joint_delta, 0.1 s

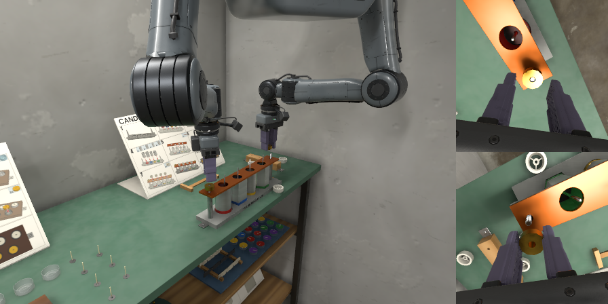R joints -23 7 -15 112 -11 -89 21, 279 -164 149, 0 0 -100, -10 99 0, 28. L joints -38 22 -30 125 10 -81 96, 150 150 159, -1 -3 -100, -94 34 0, 40. Torso joints 728. Base. Camera -549 508 521, 80 -48 -35, -51 -86 0

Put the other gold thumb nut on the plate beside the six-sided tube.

R500500500500500500500495 L509512479498540503549500 B500500500
